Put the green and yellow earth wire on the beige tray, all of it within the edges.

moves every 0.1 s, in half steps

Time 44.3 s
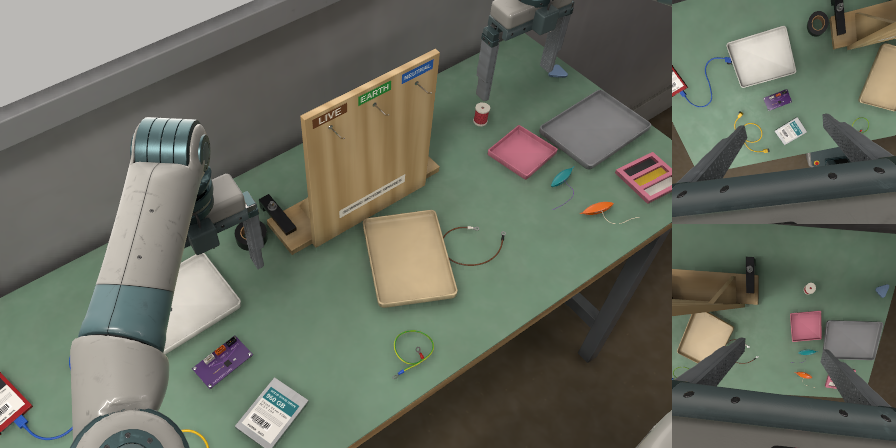C553 R573712479500600500587500549128e649658442 L451711379500600500587500549128e451656294

R504498498 L504498498500500500460
L516504501500496500460
L535516503500492500460
L562530507500486500460
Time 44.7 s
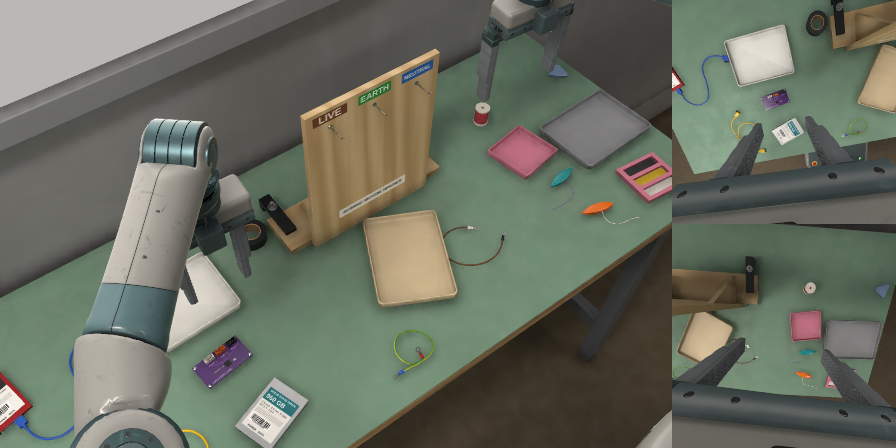C553 R573712479500600500587500549128e649658442 L454712379500600500586500551057e451656294

L585542509500480500460
L604552511500476500475e504500527
L616558513500474500500
L623560514500474500500
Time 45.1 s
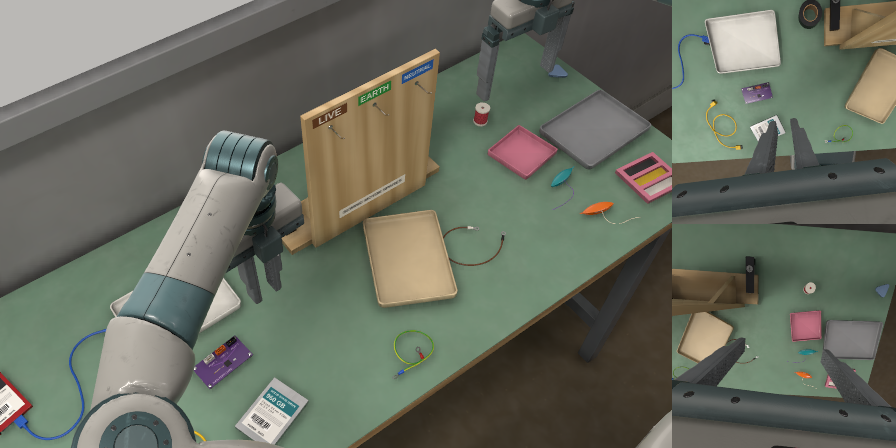C553 R573712479500600500587500549128e649658442 L471721381499600500578501563022e451656298

L626562515502474499500
L625562513501474497500e515496562
L625564513501474497500e519496569
L625564513499474498500
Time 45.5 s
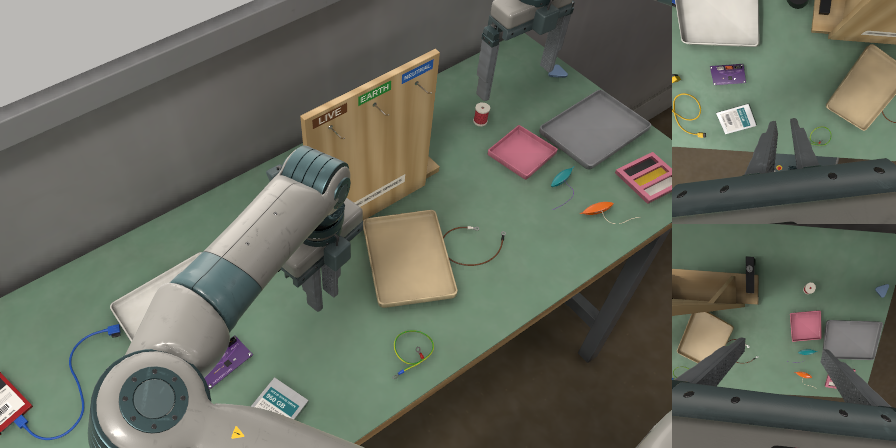C553 R573712479500600500587500549128e649658442 L492732384499600500568501574022e453655307

L628564514499474498500
L626564515501474497500
L625566513502474499500
L616572513502474499500
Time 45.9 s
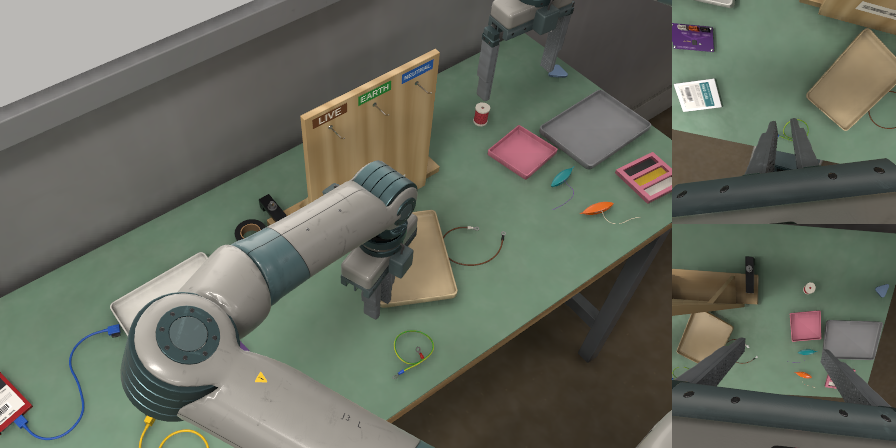C553 R573712479500600500587500549128e649658442 L512744387499600500556501583022e458655322

L606580512502474499500e541520596
L584584507501474497500e537526582
L558580504501474497500e525536563
L534570501501476497500e515538544
